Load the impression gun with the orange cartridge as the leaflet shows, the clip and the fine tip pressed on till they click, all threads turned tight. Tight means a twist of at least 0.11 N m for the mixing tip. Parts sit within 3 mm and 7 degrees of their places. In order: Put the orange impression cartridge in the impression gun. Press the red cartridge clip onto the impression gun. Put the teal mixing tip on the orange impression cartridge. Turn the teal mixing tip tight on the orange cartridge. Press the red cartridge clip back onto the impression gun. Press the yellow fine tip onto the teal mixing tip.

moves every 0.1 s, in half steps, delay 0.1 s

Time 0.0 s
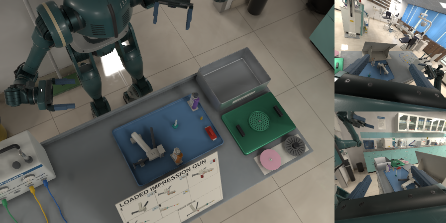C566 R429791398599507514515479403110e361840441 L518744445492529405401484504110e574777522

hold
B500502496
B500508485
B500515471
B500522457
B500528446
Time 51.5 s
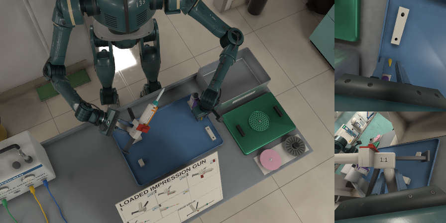C566 R483839379588546485464541416026e393835446 L563864407500600500413501451030e589802477

hold
hold
L499500501500500500470
hold
hold
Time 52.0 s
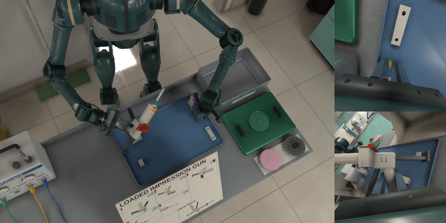C566 R483839379588546485464541416026e393835446 L563866407500600500413500451026e589803477

hold
hold
hold
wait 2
R500498500504500499500 L496474499497504503500e508484503
R501498501507500499500 L487446496493510507500
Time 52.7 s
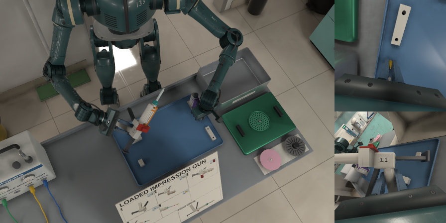C566 R483839379588546485464541416026e393835446 L563866407500600500413500451009e589803477

R500498500511502497500 L463422491487518513500
R500502500514502497500 L444412488481526518500
R500502497514502497500 L434404486477530519500
R501500499513502499500 L437404489476530521500
R501500499511502500500 L438400490474530519500
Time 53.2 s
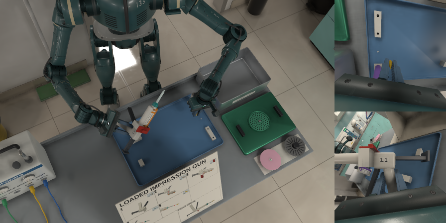C566 R483839379588546489464550422026e394834444 L552846404487598487406484469009e592797478

R500502500510500499500 L439400492473530518500
R499502499511500497500 L439400495473530515500
R500500497511502497500e511502497 L442398498471528514500
R501500499510502499500 L445396498469528514500
R500500500510500499500 L446394499469526514500e503480497
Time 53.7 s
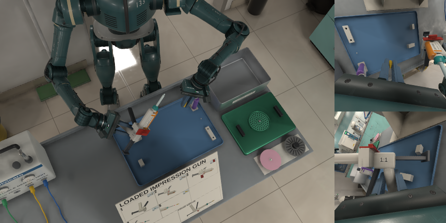C566 R483840378588547493463558428026e395834443 L536819402467589469406466501009e593792478

R501500499510500499500 L443394499467526512500e500478492
R501500499511502500500 L445400498466524511500
R500500500510502499500 L452438491474518508500
R499498499507502499500 L462476487486510505500
R499500499504500499500 L476496487491506503500
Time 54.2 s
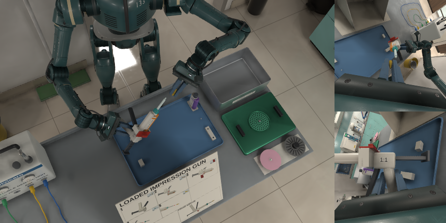C566 R484840378588547496462565434026e397833442 L522794400451574455413462532009e592788475

R500500500503500500500 L487500493
L496500499499500501500
hold
L500500500
R500498500
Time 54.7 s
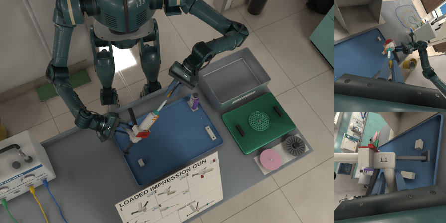C566 R484840378588548497462566436026e397833442 L518793398449572453415462535009e591789473

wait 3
L503502492499502501500
L503506486499502504500
L500508489
L497506494
L494506497
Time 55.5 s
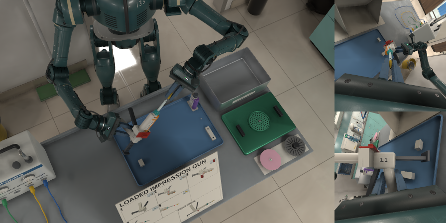C566 R484840378588548497462566436026e397833442 L519794396447571453416461536009e590790473

L496506499
L496506499
L496504499
L496504499
L497504497
